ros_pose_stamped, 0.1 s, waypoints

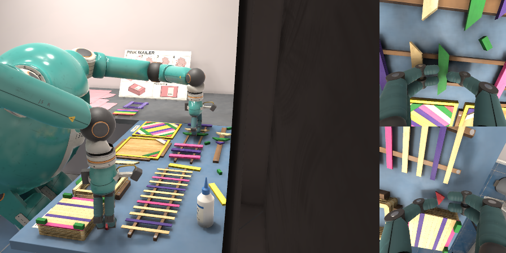R 340 -449 826, 1 0 -100, 12 -99 0, 17, tips 0 -18 129, 12 16 131, -12 16 130. L 552 124 812, 0 1 -100, -15 -99 -1, 12, tips 0 15 130, 12 -14 131, -12 -14 131. Base. Camera 522 -1040 1272, 1 94 -34, 100 -1 0
right_pose: {position: {x: 0.3403, y: -0.4494, z: 0.8263}, orientation: {x: -0.998, y: -0.059, z: -0.007, w: 0.002}}
right_gripper: {position: 0.0171}
right_thumb: {thumb_x: 0.0000, thumb_y: -0.0179, thumb_z: 0.1295}
right_index: {index_x: 0.0115, index_y: 0.0161, index_z: 0.1306}
right_middle: {middle_x: -0.0115, middle_y: 0.0164, middle_z: 0.1305}
left_pose: {position: {x: 0.5517, y: 0.1236, z: 0.8122}, orientation: {x: -0.997, y: 0.077, z: 0.000, w: 0.003}}
left_gripper: {position: 0.0118}
left_thumb: {thumb_x: 0.0000, thumb_y: 0.0150, thumb_z: 0.1296}
left_index: {index_x: 0.0115, index_y: -0.0140, index_z: 0.1311}
left_middle: {middle_x: -0.0115, middle_y: -0.0140, middle_z: 0.1311}
base: {forward: 0.0000, left: 0.0000, turn_left: 0.000}

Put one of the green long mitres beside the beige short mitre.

right_pose: {position: {x: 0.3405, y: -0.4487, z: 0.8268}, orientation: {x: -0.998, y: -0.061, z: -0.007, w: 0.001}}
right_gripper: {position: 0.0175}
right_thumb: {thumb_x: 0.0000, thumb_y: -0.0177, thumb_z: 0.1294}
right_index: {index_x: 0.0115, index_y: 0.0162, index_z: 0.1305}
right_middle: {middle_x: -0.0115, middle_y: 0.0165, middle_z: 0.1304}
left_pose: {position: {x: 0.5518, y: 0.1238, z: 0.8123}, orientation: {x: -0.997, y: 0.071, z: -0.005, w: 0.000}}
left_gripper: {position: 0.0106}
left_thumb: {thumb_x: 0.0000, thumb_y: 0.0143, thumb_z: 0.1288}
left_index: {index_x: 0.0115, index_y: -0.0124, index_z: 0.1296}
left_middle: {middle_x: -0.0115, middle_y: -0.0124, middle_z: 0.1296}
base: {forward: 0.0002, left: 0.0005, turn_left: 0.000}
